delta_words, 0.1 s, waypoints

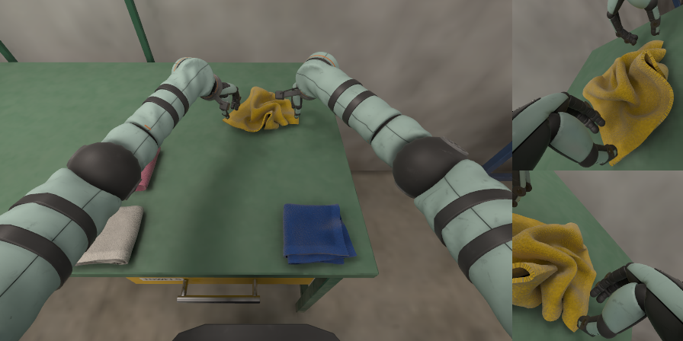R 116 478 576, 0 100 1, -1 -1 100, 30, tips 13 18 104, 17 60 106, 4 61 105. L -73 483 576, 3 100 6, -50 7 -87, 28, tips 13 -19 105, 18 -60 105, 3 -60 105. Base. Head 0 45. Camera 1342, 0 80 60, 100 0 0

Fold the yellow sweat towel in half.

R down 3 near 1 tipaway 1 open 1t500499500i500500500m500501500 L down 2 open 1t500500500i500500499m500500500 B500500500 E500501
